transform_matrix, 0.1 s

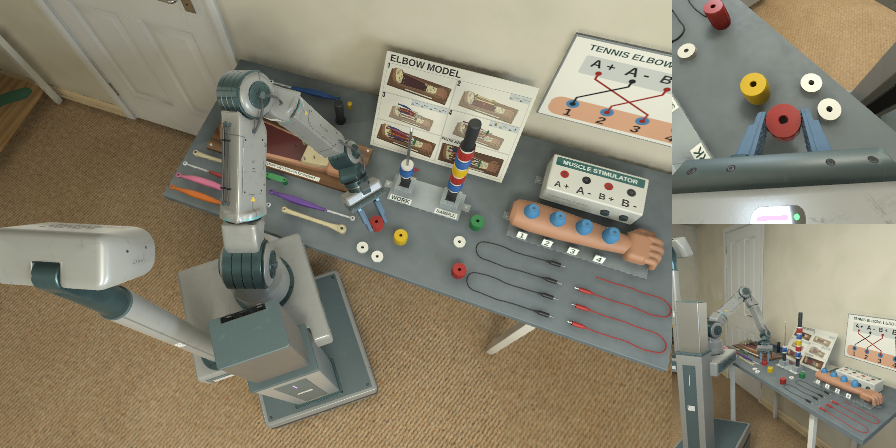R 148 -347 52, -68 -17 -71, -24 97 -1, 39. Base. Camera -359 -167 1324, 39 -5 -92, -30 -95 -8
matrix: -0.693 -0.239 -0.681 0.148 -0.166 0.971 -0.172 -0.347 0.702 -0.006 -0.712 0.052; gripper: 0.039
base: 0.000 0.000 0.000

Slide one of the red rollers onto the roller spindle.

matrix: -0.691 -0.238 -0.682 0.168 -0.165 0.971 -0.171 -0.357 0.704 -0.006 -0.711 0.095; gripper: 0.029
